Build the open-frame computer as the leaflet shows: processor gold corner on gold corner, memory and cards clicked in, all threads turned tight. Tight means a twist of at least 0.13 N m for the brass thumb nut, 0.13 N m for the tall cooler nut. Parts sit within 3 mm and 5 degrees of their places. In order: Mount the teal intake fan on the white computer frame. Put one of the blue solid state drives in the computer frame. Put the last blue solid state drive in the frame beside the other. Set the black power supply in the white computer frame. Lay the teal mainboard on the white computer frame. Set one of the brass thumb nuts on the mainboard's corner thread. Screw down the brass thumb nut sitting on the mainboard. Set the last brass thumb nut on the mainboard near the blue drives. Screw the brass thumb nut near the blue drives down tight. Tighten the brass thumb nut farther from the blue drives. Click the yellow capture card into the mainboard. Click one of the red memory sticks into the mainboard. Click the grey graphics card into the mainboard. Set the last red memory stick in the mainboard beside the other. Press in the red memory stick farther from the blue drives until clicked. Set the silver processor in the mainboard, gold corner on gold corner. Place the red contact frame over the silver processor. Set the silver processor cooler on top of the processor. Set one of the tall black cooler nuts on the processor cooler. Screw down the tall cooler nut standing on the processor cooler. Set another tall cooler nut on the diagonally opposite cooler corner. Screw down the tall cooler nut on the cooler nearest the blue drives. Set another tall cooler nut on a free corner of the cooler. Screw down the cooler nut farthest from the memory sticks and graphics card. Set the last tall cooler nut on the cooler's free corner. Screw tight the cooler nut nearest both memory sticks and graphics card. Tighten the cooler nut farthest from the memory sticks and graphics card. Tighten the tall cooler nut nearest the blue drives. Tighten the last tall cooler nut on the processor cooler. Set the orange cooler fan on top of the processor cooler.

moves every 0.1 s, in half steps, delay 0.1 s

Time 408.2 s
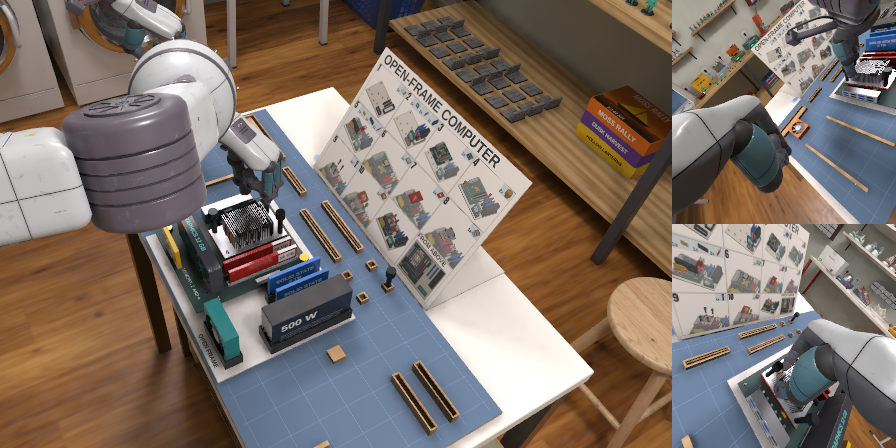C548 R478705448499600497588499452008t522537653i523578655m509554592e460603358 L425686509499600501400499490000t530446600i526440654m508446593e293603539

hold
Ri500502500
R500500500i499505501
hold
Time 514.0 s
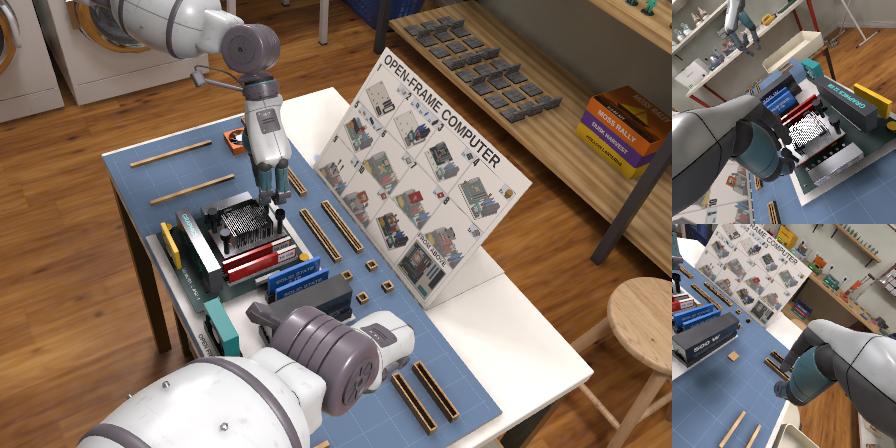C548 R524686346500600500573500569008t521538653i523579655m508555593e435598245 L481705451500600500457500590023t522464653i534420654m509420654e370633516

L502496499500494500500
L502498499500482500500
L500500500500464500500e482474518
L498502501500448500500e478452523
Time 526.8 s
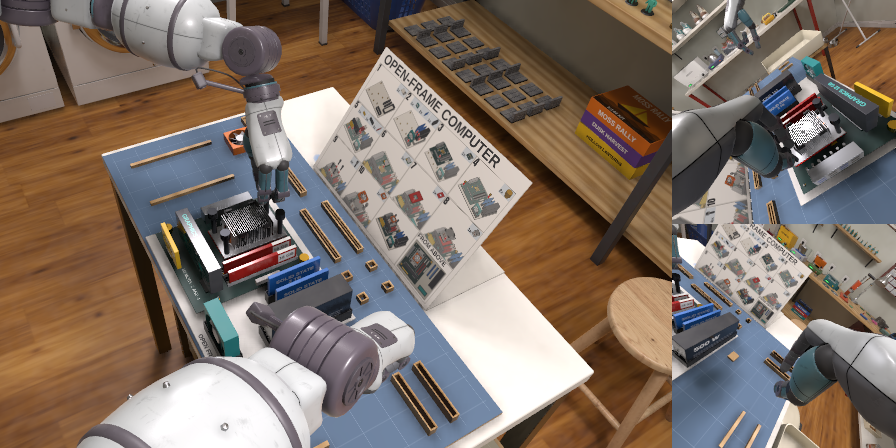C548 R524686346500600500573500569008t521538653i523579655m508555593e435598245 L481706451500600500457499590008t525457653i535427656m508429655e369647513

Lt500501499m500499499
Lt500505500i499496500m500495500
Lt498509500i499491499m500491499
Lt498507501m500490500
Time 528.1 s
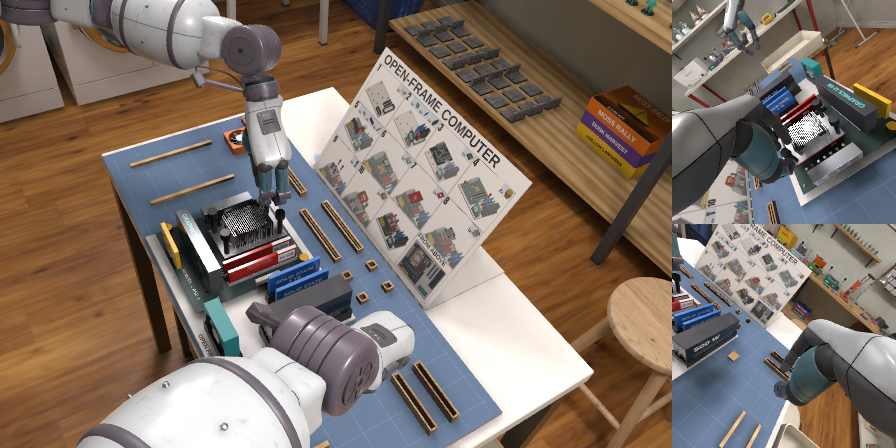C548 R524686346500600500573500569008t521538653i523579655m508555593e435598245 L481705451499600501457499590025t522465653i534419654m508420654e369647513

L499496498500494500500
L500498500500482500500
L498500501500462500500e477488521
L500500500500442500500
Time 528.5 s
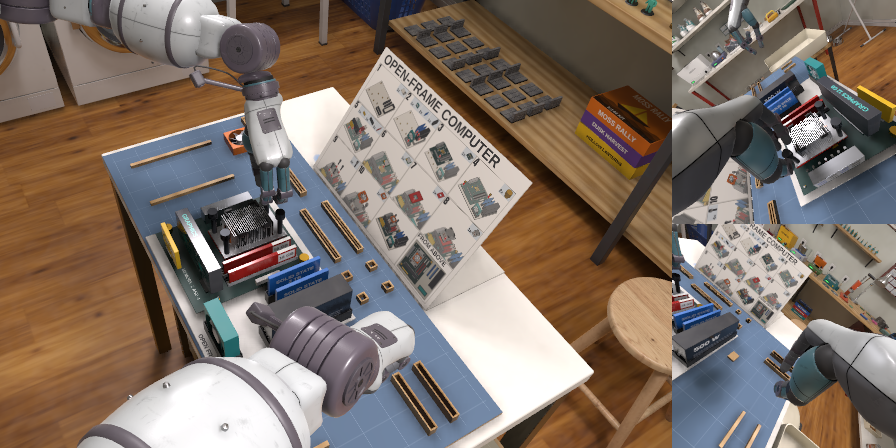C548 R524686346500600500573500569008t521538653i523579655m508555593e435598245 L481704451499600501449499586025t522465653i534419654m509420654e367645515

L498500501499432498500e464498525
L497502497499428498500e464538511
L497504497499426498500e469576493
L499504498501424498500e478580481
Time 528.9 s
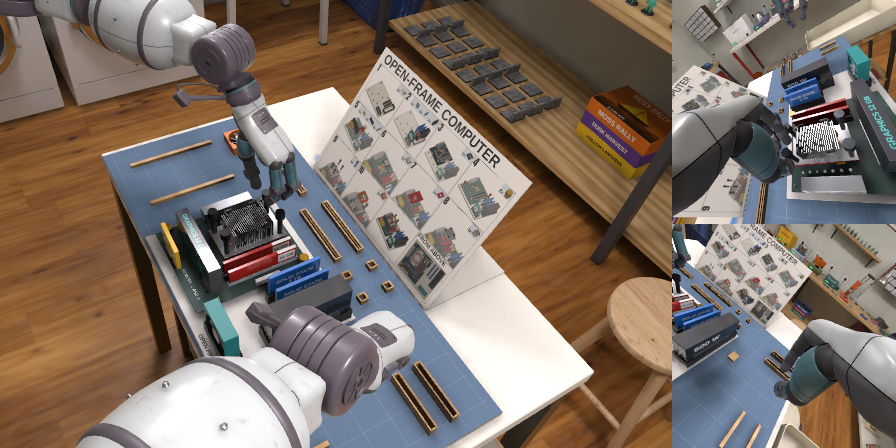C548 R524686346500600500573500569008t521538653i523579655m508555593e435598245 L481704451498600500418498556025t521465653i534419654m509420654e361647518

L500502500502424499500
L501498498501440498500
L501500498501460498500
L500502500502480499500
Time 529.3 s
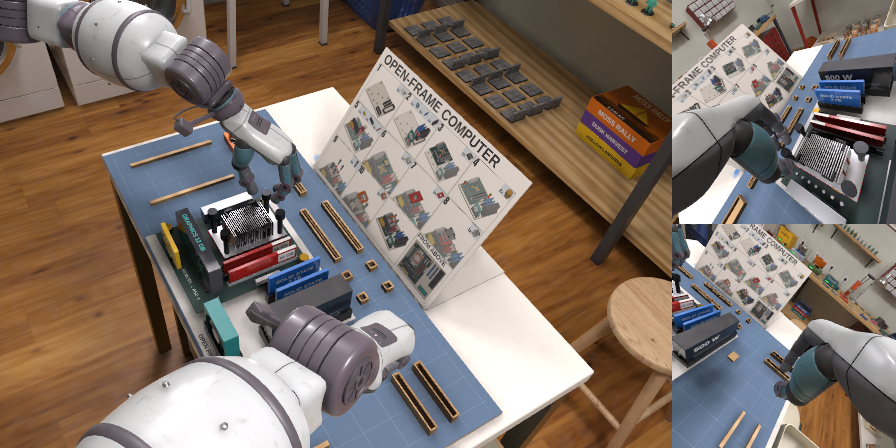C548 R524686346500600500573500569008t521538653i523579655m508555593e435598245 L481704450499600499400499505025t521465653i534419654m509420654e359660514

L500502500
L500502500502498499500
hold
hold
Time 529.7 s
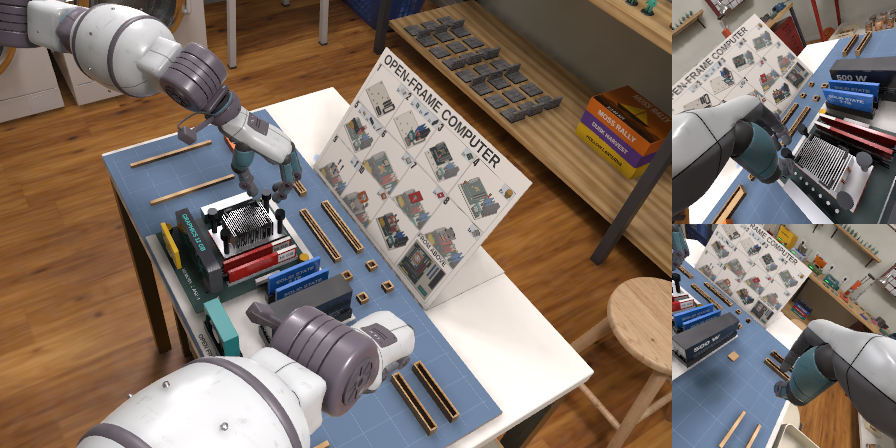C548 R524686346500600500573500569008t521538653i523579655m508555593e435598245 L481705451499600500400499499025t521465653i534419654m509420654e359660513

L499502498
L500506500502502501500t500497500i500504500m501504500
L500506500
L500502500t500497500i500504500m500504500
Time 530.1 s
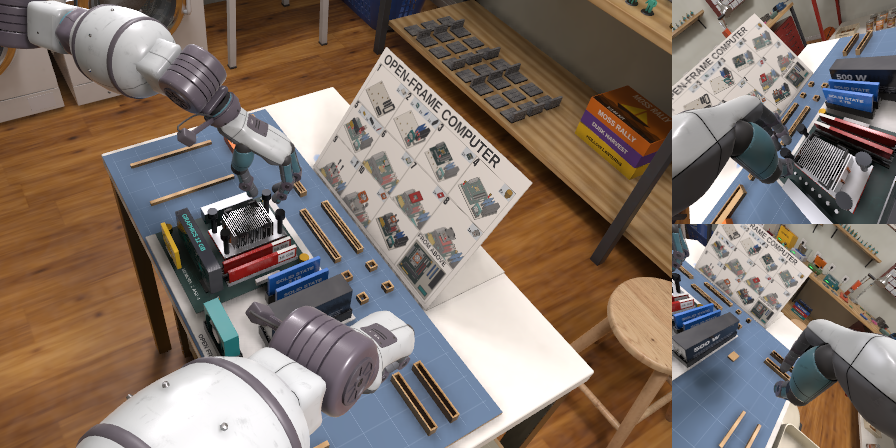C548 R524686346500600500573500569008t521538653i523579655m508555593e435598245 L481705451499600501400499500021t522463653i534421654m509422654e360660513

Lt500497500i500504500m500504500
Lt500497500i500504500m500504500
Lt500497500i500504500m500504500
Lt500497500i500504500m500499500
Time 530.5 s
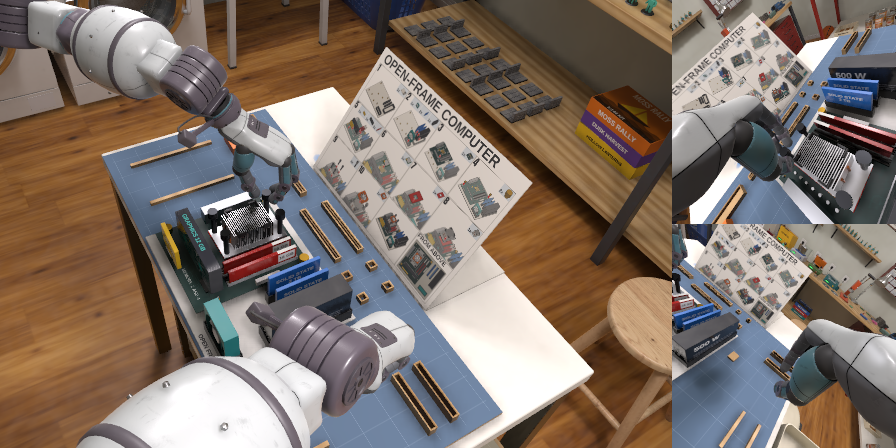C548 R524686346500600500573500569008t521538653i523579655m508555593e435598245 L481706451499600501400499500014t522460653i534426654m509426654e360660513

Lt500497500i500499500
Lt499497500i500499500
Lt500498499i499503499m500503499
L500500500500502500500t501490497i499507498m499507498
L501500502498516501500t502483494i498511497m499510496
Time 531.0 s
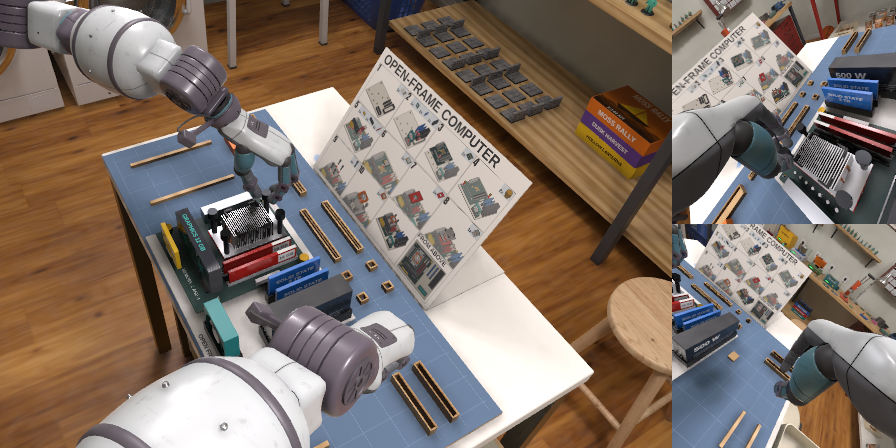C548 R524686346500600500573500569008t521538653i523579655m508555593e435598245 L481706451499600501400499500010t522457653i534427654m509426654e360660513

L501500502498530501500t502481493m499510496
L501498502500536500500t502480493i498510497
L501498502500538500500t502478492i498511496m500509496
L501498502498536501500t501475490i498513495m500511495
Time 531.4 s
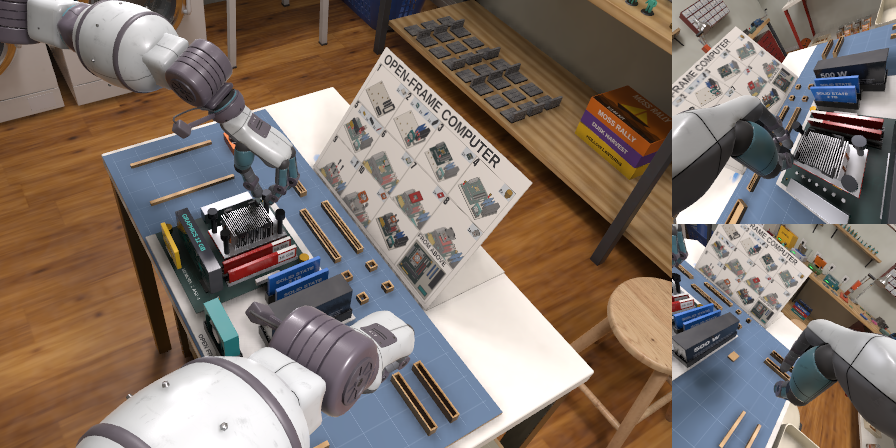C548 R524686346500600500573500569008t521538653i523579655m508555593e435598245 L481706451499600501402499521006t523455652i534429654m508429654e359659515

L501498502498536501500t500476490e502482508
L500498500500536500500
L500498500500534500500t497476490m499509495
L500498500498532501500
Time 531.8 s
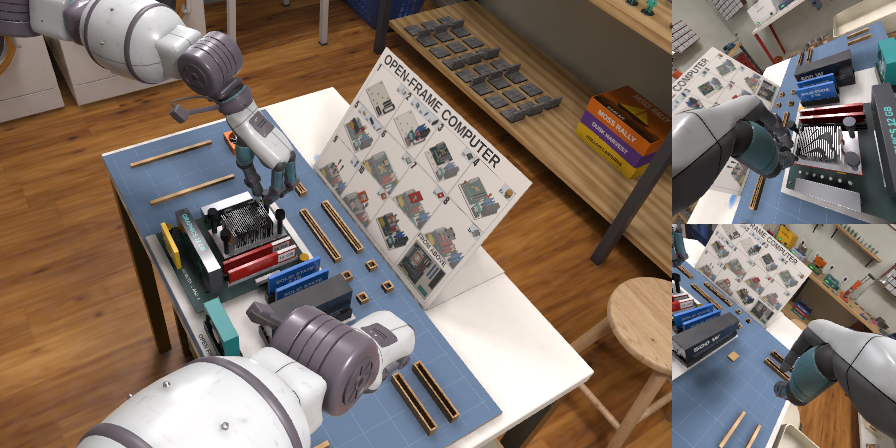C548 R524686346500600500573500569008t521538653i523579655m508555593e435598245 L481706451499600502411499546005t526454652i535428655m509430653e359656516

L500496500498532501500
L502496499498532501500t495478491i496514494
L502496499500530500500
L502496499500528500500
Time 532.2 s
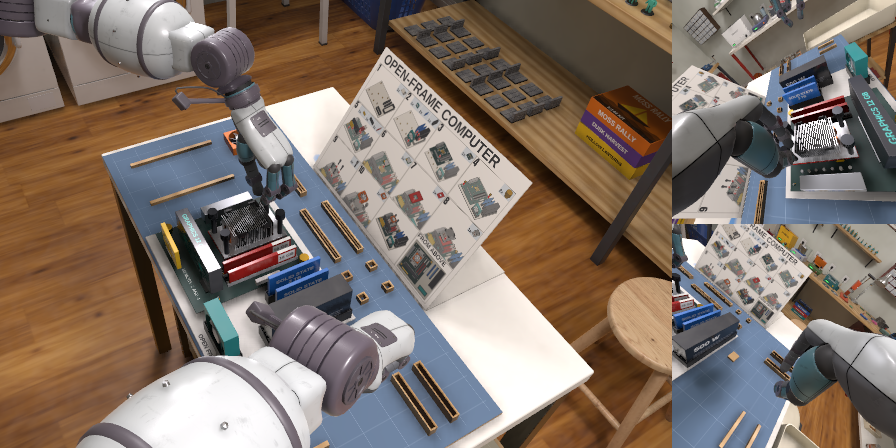C548 R524686346500600500573500569008t521538653i523579655m508555593e435598245 L481706451500600501426499567003t527453651i534428654m507431652e361656515

L501496498500528500500
L501496498501520502500t492479491m501507497
L501496498501514502500
L499496498500510500500e508492498
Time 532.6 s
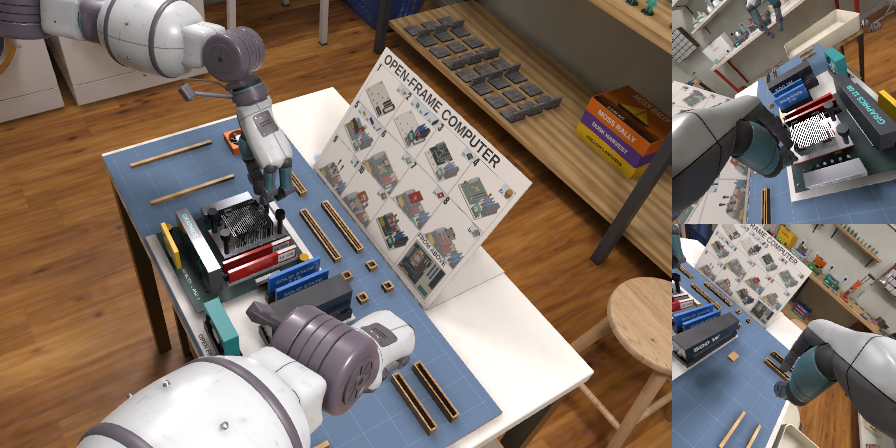C548 R524686346500600500573500569008t521538653i523579655m508555593e435598245 L481706452499600501437499577003t528453652i534428654m508432653e363656513

L499496498500510500500t490479491i497516494m501506497
L499496498498508501500
L499496498499508502500
L499496498501510502500
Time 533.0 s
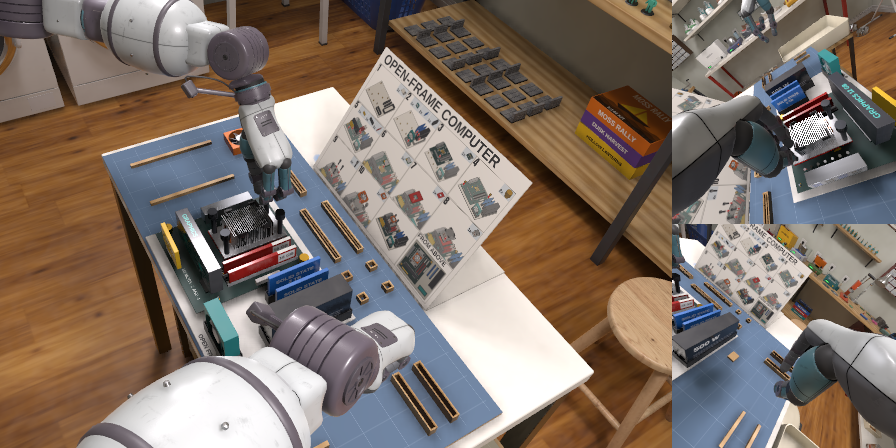C548 R524686346500600500573500569008t521538653i523579655m508555593e435598245 L481706452500600501441499581003t528453652i534428655m508432653e364655513

L499500498500498500500t488479491
hold
hold
hold
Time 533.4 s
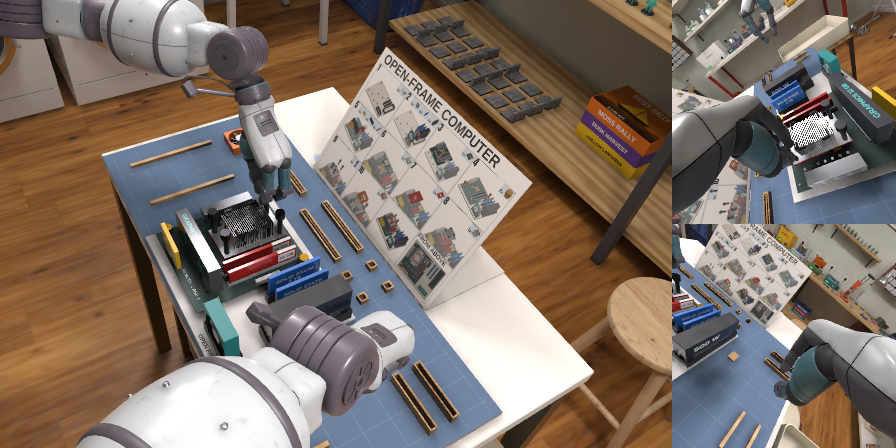C548 R524686346500600500573500569008t521538653i523579655m508555593e435598245 L481706452500600501440499580003t527453652i534428655m508431653e364655513

Lt488479491m500506497
L500498500500502500500
L499498498498510501500
L499496498499520502500
L499496496499522502500t499478491i496518493m500508497
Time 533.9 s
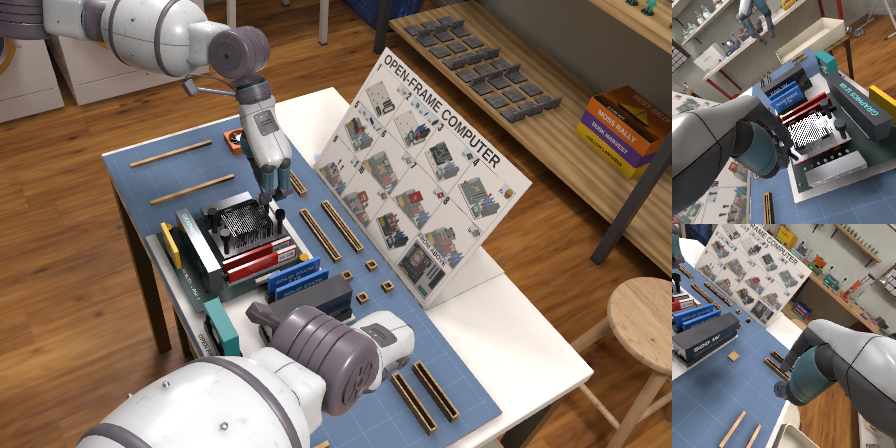C548 R524686346500600500573500568008t521538653i523579655m508555593e435598245 L481706452500600500444500583001t513451650i534428655m508432653e364655513

L499496496501520502500t507482494i496519493
L498496499500512500500
L496496499500506500500t514479493i496516494m500509495
hold
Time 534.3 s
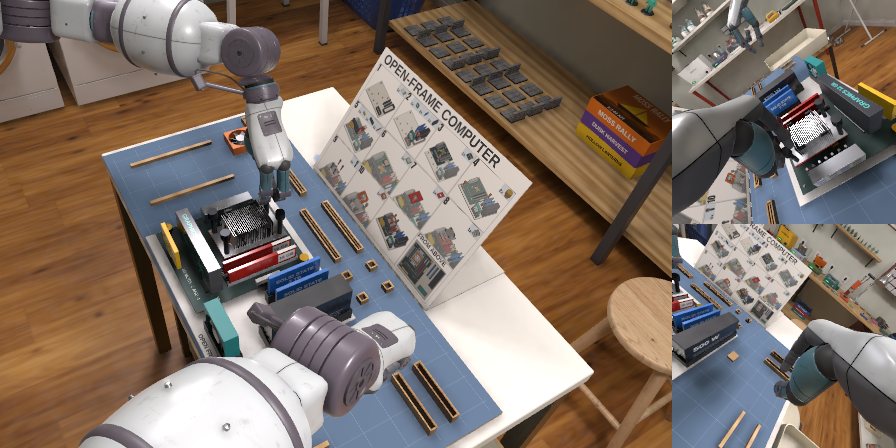C548 R525686346500600500573500569008t521538653i523579655m508555593e435598245 L482706451500600500454500589000t510449649i534429655m508433653e368655510

hold
L498498501500500500500
hold
hold
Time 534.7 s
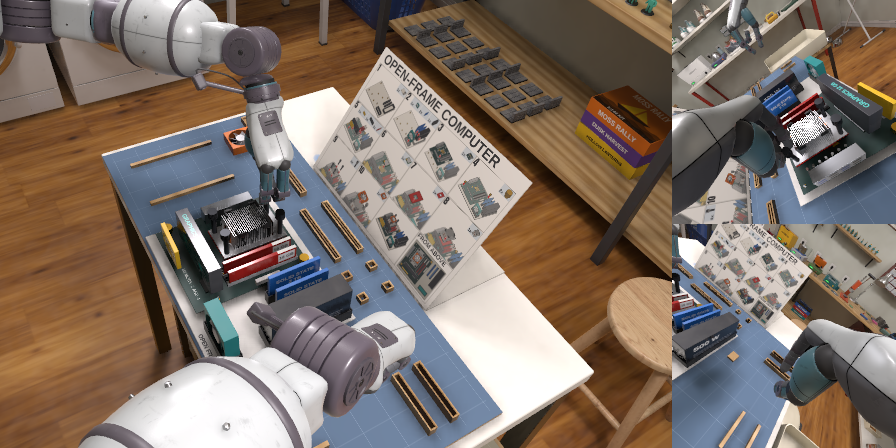C548 R524686346500600500573500569008t521538653i523579655m508555593e435598245 L482706451500600500454500589000t510449650i534428655m509434653e368655510

hold
L500500500
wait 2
Lm499508495
L498500501t510484495i498513496m499506497
L496498499t503495498i499504498m500501499
L494498500502500501500t500502500i499500500m500498501
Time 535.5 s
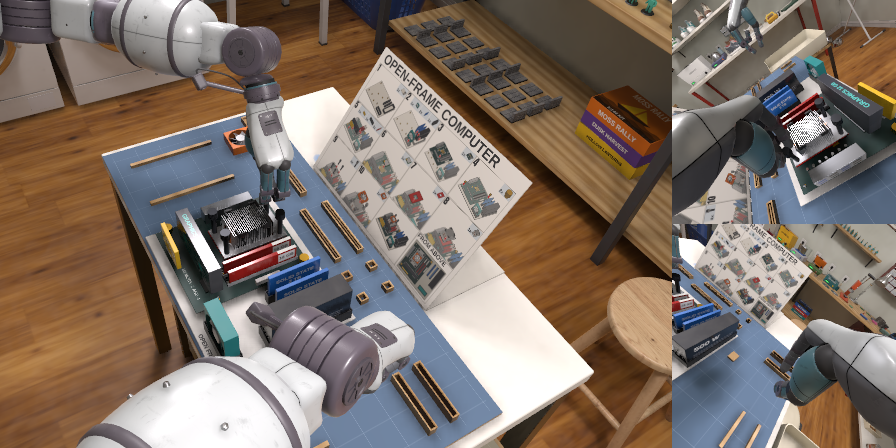C548 R524686346500600500573500569008t521538653i523579655m508555593e435598245 L482706451500600500454500589000t511449650i534428655m509434652e368655510

Lt500502500i499499500
Lt501503500m500498500
Li500500499
Lt501503500i500498499m501496500
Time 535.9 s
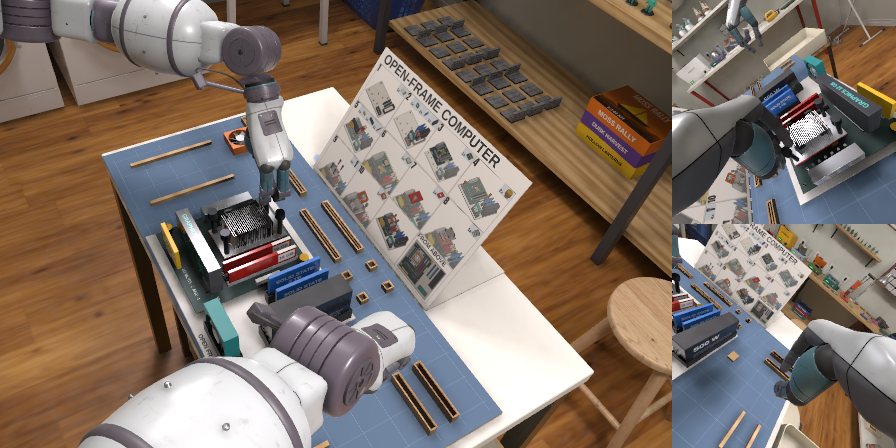C548 R525686346500600500573500569008t521538653i523579655m508555593e435598245 L482706452499600501454499589004t510452650i534426656m509431653e368655510

L496498499t504508501i499494499m501492500
Lt508511502i499492499m500489500
Lt508508503i499495500m500490501
Lt506504502i500499500
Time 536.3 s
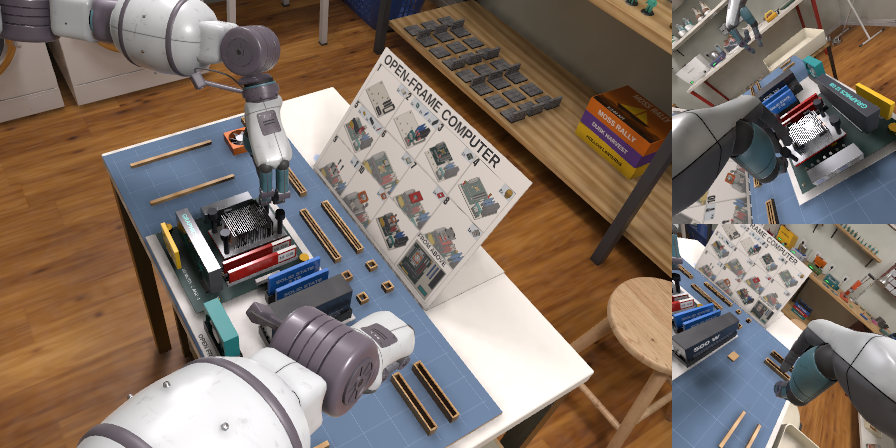C548 R524686346500600500573500569008t521538653i523579655m508555593e435598245 L481705451499600501454499589017t514459651i534421654m510423653e368655510

Lm500500501
L502498499t502501501
L501494498
L501492498
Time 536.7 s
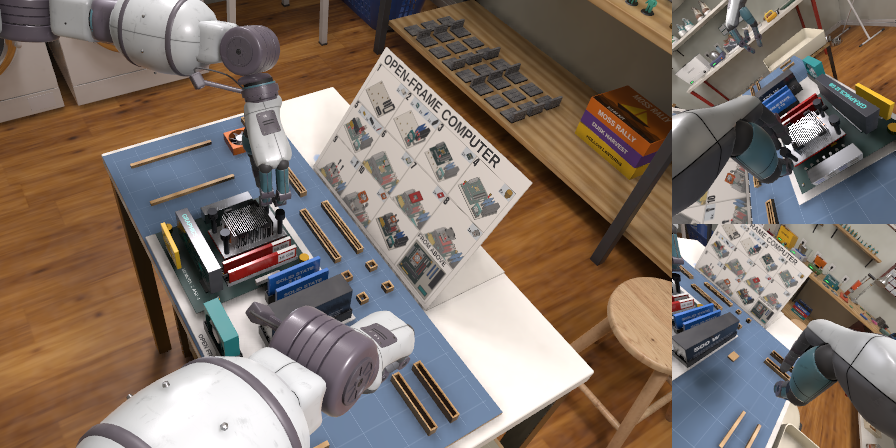C548 R524686346500600500573500569008t521538653i523579655m508555593e435598245 L481705451499600501454499589025t520464653i534419654m509419654e368655510

L499494498t501500500
L500496500
L500496500
hold
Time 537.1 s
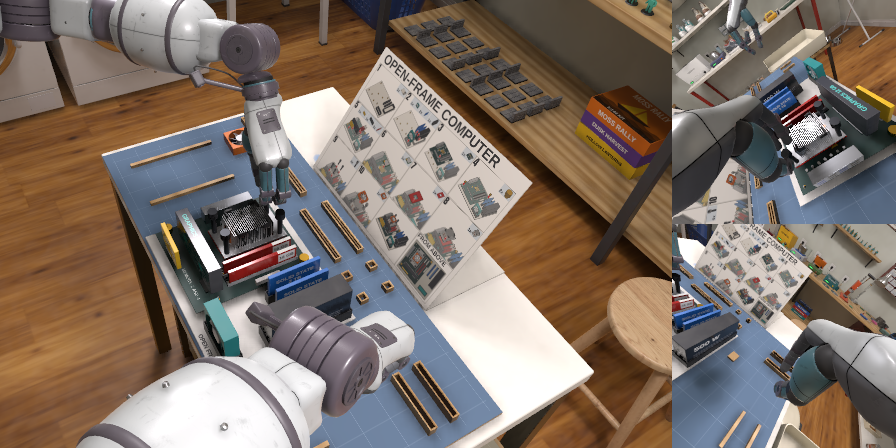C548 R524686346500600500573500569008t521538653i523579655m508555593e435598245 L481704451499600501454499589025t521464653i534419654m509419654e368654510

hold
hold
L500488500t500497500i500503500m500503500
L500474500i500501500m500502500
L502460499500498500500t501488497i499505499m499506498
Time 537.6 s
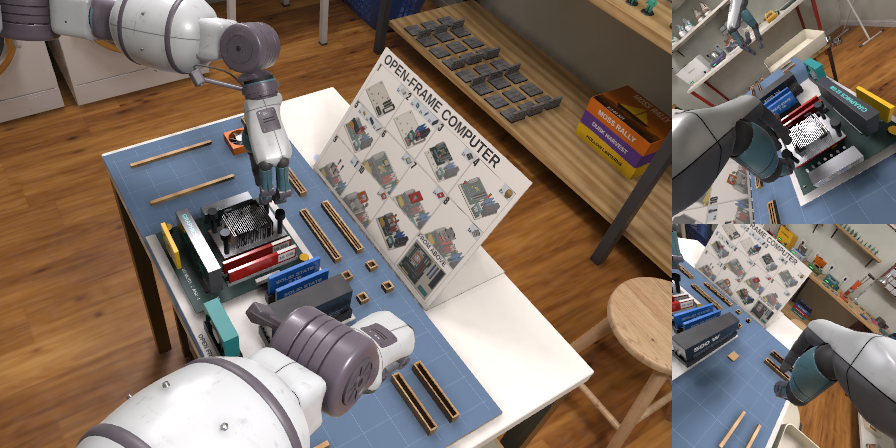C548 R524686346500600500573500569008t521538653i523579655m508555593e435598245 L481702451499600501454499589022t521463653i534421654m509421654e368653511

L503458495500492500500t500499500i500502500m500502500
L508472485500476500500t500495498i500503499m500503499
L512492476500458500500t499504502i501499501m500499501e492492509
L518502470500444500500t500503501i500500501e492494509
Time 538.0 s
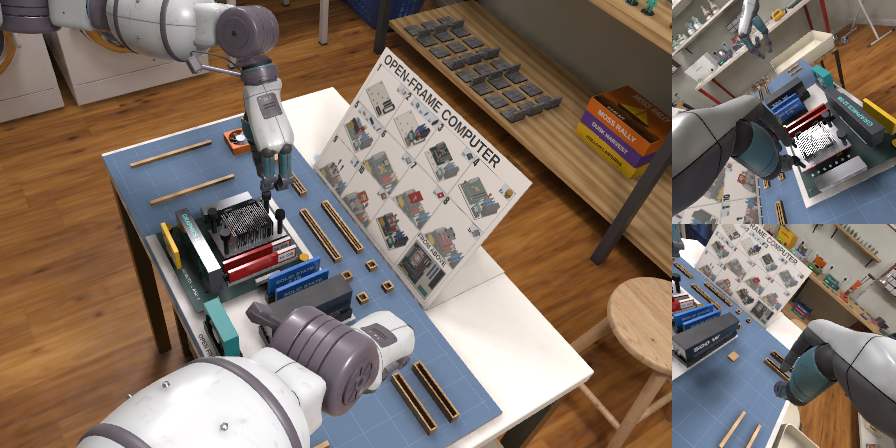C548 R524686346500600500573500569008t521538653i523579655m508555593e435598245 L482695450499600501447499585014t522458652i533424654m509424654e368651512

L521500465499436498500i500499501
L518504463499436498500
L517502466499442498500
L514508475499456498500
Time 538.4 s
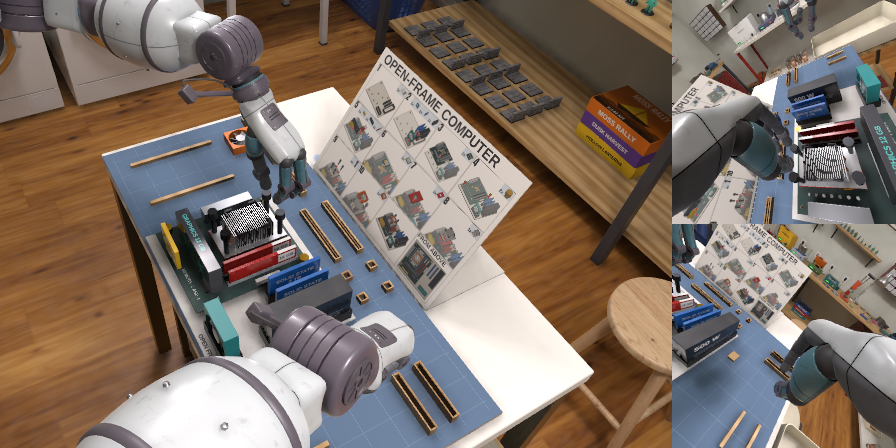C548 R524686346500600500573500569008t521538653i523579655m508555593e435598245 L486696443498600500416498554017t521461653i533423655m509423654e368651512

L508516485501472498500
L504524493502488499500
L501526498
L500518500
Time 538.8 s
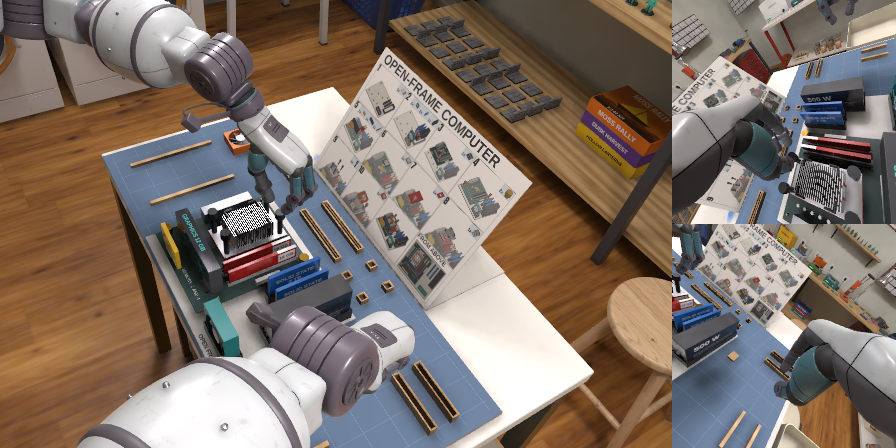C548 R524686346500600500573500569008t521538653i523579655m508555593e435598245 L488698439499600500406499534017t522461653i533423655m509423654e370653510

L498508501
hold
hold
hold
L500510500
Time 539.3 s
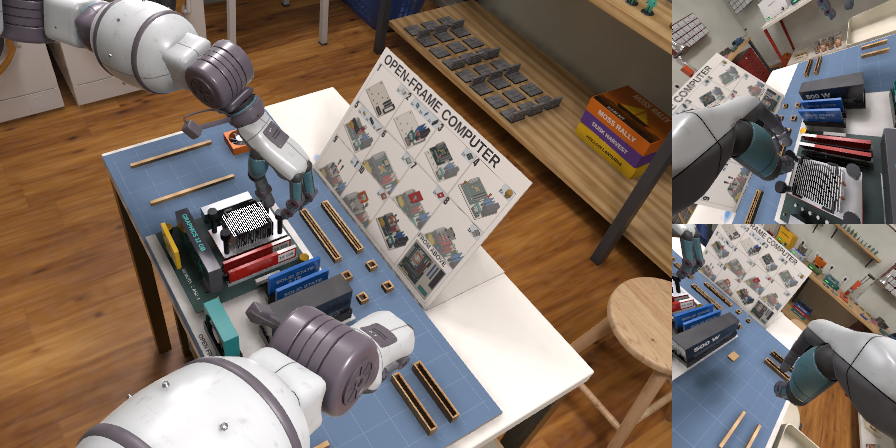C548 R524686346500600500573500569008t521538653i523579655m508555593e435598245 L488701439499600501406499534017t522461653i533423655m509423654e369654510

L500518500499498498500
L499524498
L500520500
L500514500
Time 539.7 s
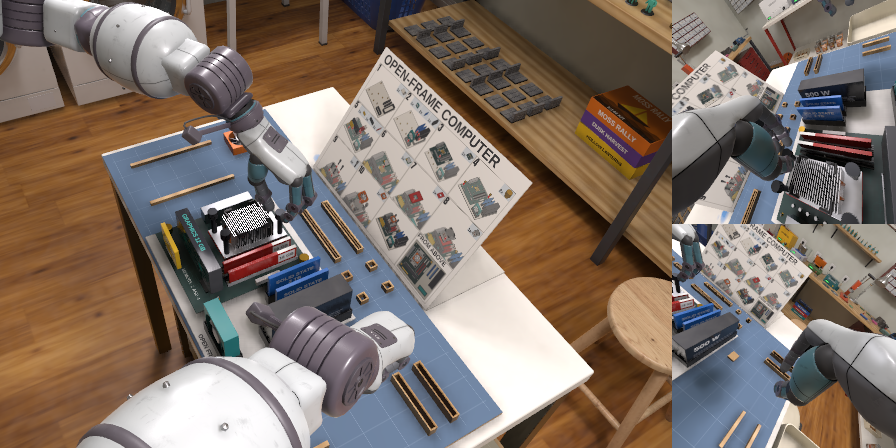C548 R524686346500600500573500569008t521538653i523579655m508555593e435598245 L488704439500600500406500533017t522461653i533423655m509423654e368657509

hold
hold
hold
Lt500496500i500504500m500503500
Lt500495500i500506500m500505500
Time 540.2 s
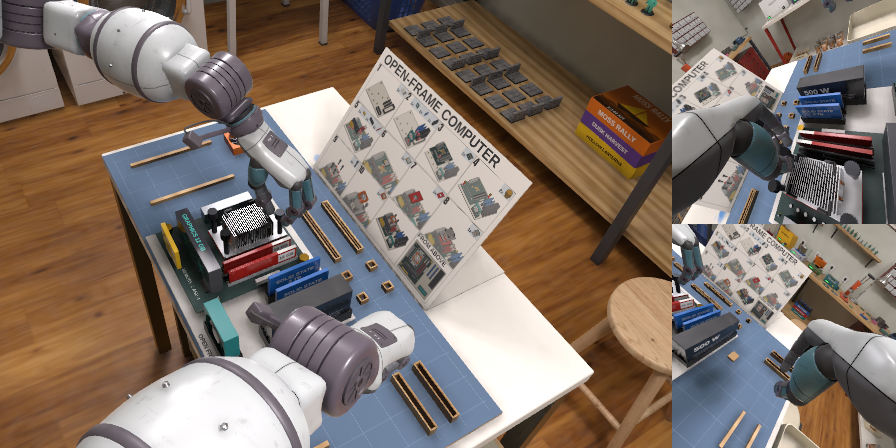C548 R524686346500600500573500569008t521538653i523579655m508555593e435598245 L488706439500600500406500533016t522460653i534424655m509424654e368657509

Lt500495500i500506500
Lt500498500i500502499m500505500
Lt500495498i499504498m500502499
Lt501484495i498509497m500506497
Lt503475490i498513495m499510494
Lt502480493i498510497m499508496
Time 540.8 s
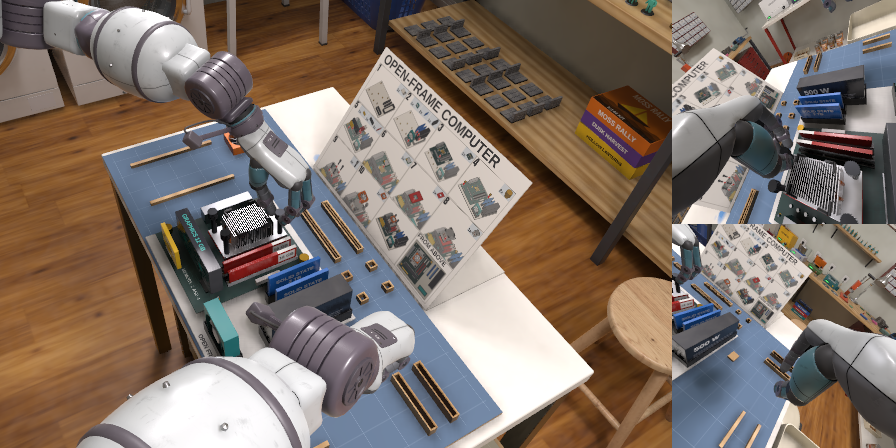C548 R524686346500600500573500569008t521538653i523579655m508555593e435598245 L488706439500600500406500533007t522456653i534428655m509429654e368657509

L500498500500512500500t502480493i498511496m499508496e501490504
L500498500500532500500
L502498501500546500500t502480493m500508496
L502498501500550500500t503477492i497513496m500510496
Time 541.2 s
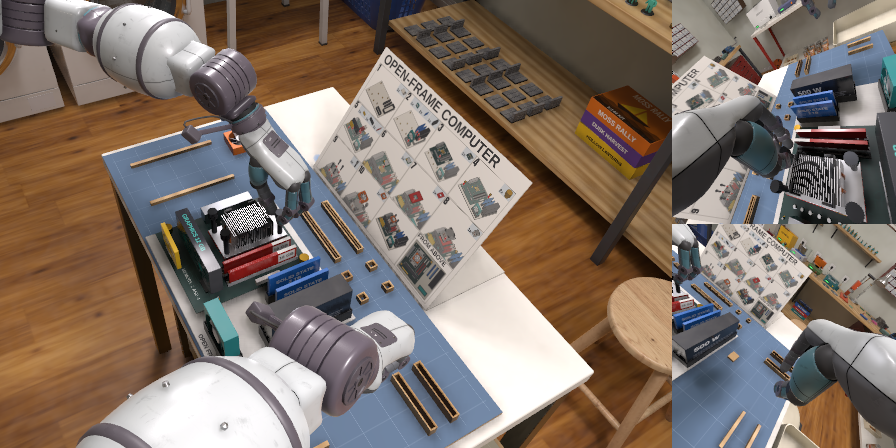C548 R524686346500600500573500569008t521538653i523579655m508555593e435598245 L488706439500600501414499551006t522455653i534429654m508429653e369655509

L502498501500550500500t503475490i497514495m500511495
L502498501498548501500t503474490
L502498499498546501500t503474489i497515494e523494485
L502498499500542500500
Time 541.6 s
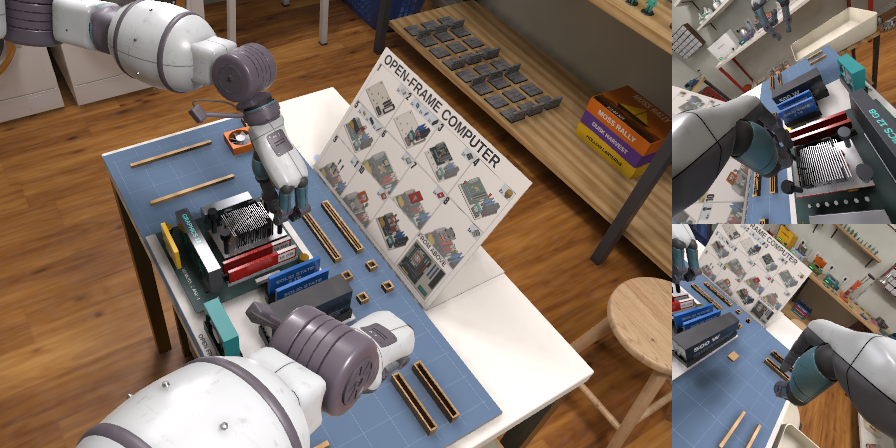C548 R524686346500600500573500568008t521538653i523579655m508555593e435598245 L488706439500600500434500575005t522455653i534429655m508429654e371655508

L500498500500540500500
L500498500500538500500
L499498498501536502500
L499498498502534501500
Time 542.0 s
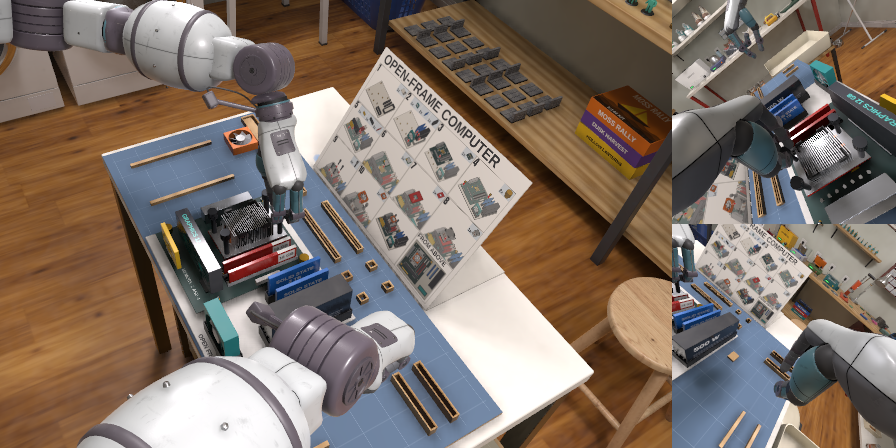C548 R524686346500600500573500569008t521538653i523579655m508555593e435598245 L488706440501600500459501591005t522454652i534429655m508429654e376654504

L499498498501526502500
L499498498501514502500
hold
hold
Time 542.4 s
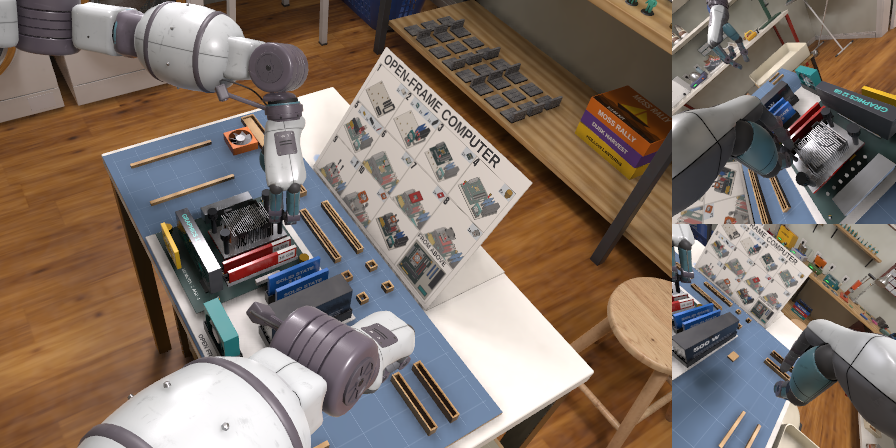C548 R524686346500600500573500569008t521538653i523579655m508555593e435598245 L489706440500600500473500596005t522455652i534429655m508429654e380654500

Lt502480493i498511496m500508496
Lt500493498i499504499m500503499
Lt500501500i500499500m500499500
L498496499
Li500499500m500499500
Lt500500499i500499500m500499500
Lt500502500i500497500m500497500
